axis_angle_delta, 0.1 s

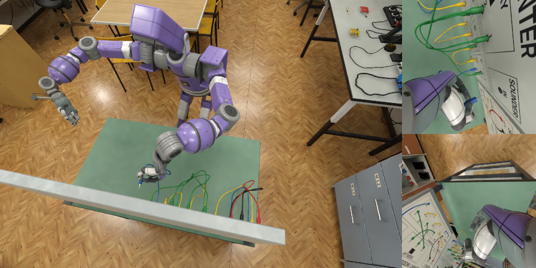R 574 -346 269, 44 89 14, 7 12 -99, 10, tips 18 29 107, 18 65 108, 6 44 74, -10 40 66. L 684 152 321, 58 -74 -34, 12 -34 93, 1, tips 18 -35 107, 19 -56 109, 7 -45 63, -10 -43 56. Base. Camera 764 470 1018, -43 -23 -87, -41 91 -4

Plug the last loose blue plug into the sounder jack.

right position: 0.0 0.0 0.0; thumb: 0.0 0.0 0.0; index: 0.0 0.0 0.1; middle: 0.0 0.0 0.0; ring: 0.0 0.0 -0.1
left position: 1.8 0.9 0.4; rotation: -0.40 0.50 0.77 1.8; gripper: 0.0; thumb: 0.1 -1.5 -0.9; index: 0.3 1.5 -1.1; middle: 0.0 -0.1 -0.2; ring: -0.1 -0.1 -0.2
base: 0.0 0.0 0.0
